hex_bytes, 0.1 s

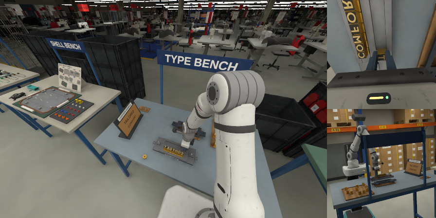R 148 707 387, 0 100 0, 38 0 93, 19. Base. Head 23 42. Camera 753, 0 67 74, 100 0 0

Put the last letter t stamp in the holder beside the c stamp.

7ED803816800800800FF0800800800800800
